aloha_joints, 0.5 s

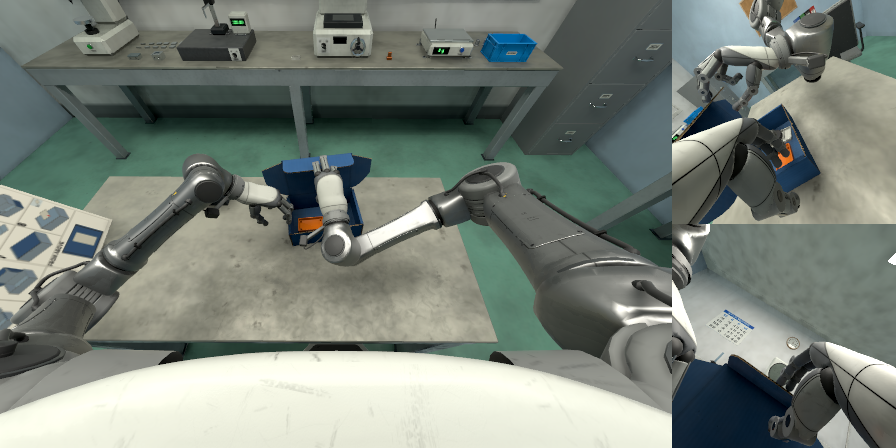R joints 64 26 -107 105 -44 -101 117, 594 43 224, 89 15 -42, 42 7 91, 42, tips 14 21 134, 26 78 136, 7 81 135, -11 43 71. L joints 22 47 -27 123 74 -74 -25, 514 186 114, -2 -5 -100, -23 97 -4, 48, tips 14 -21 134, 26 -89 137, 6 -81 135, -11 -43 71. Torso joints 789. Base. Head 0 56. Camera 128 1 675, 55 0 -83, 0 -100 0
[0.379, 0.820, -0.468, 2.139, 1.290, -1.295, -0.436, 0.46, 0.014, -0.021, 0.134, 0.026, -0.089, 0.137, 0.006, -0.081, 0.135, -0.011, -0.043, 0.071, 1.112, 0.460, -1.862, 1.841, -0.767, -1.755, 2.034, 0.41, 0.014, 0.021, 0.134, 0.026, 0.078, 0.136, 0.007, 0.081, 0.135, -0.011, 0.043, 0.071, 0.789, 0.000, 0.000, 0.000, 0.001, 0.978]

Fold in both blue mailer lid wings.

[0.241, 0.829, -0.308, 2.177, 1.275, -1.183, -0.221, 0.42, 0.013, -0.021, 0.134, 0.026, -0.082, 0.136, 0.006, -0.081, 0.135, -0.011, -0.043, 0.071, 1.056, 0.722, -1.821, 2.073, -0.769, -1.539, 2.127, 0.42, 0.013, 0.020, 0.134, 0.026, 0.080, 0.135, 0.007, 0.081, 0.135, -0.011, 0.043, 0.071, 0.790, 0.000, 0.000, 0.000, 0.000, 0.977]
